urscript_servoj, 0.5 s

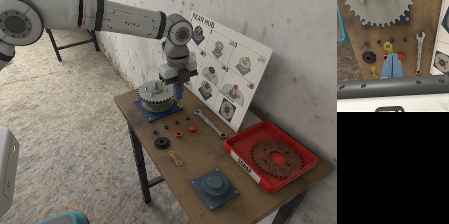R joints 0 47 63 0 70 -98, 740 -3 131, 0 0 -100, 99 13 0, 0. Torso joints 483. Base. Camera 498 -594 605, 25 72 -65, 93 -36 -4
servoj([0.0050, 0.8257, 1.0972, 0.0020, 1.2204, -1.7116])
rq_move(255)
set_torso([0.483])
set_base([0.000, 0.000, 0.0000])

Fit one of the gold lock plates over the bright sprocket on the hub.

servoj([-0.1596, 0.8667, 1.0161, 0.0059, 1.2610, -1.5483])
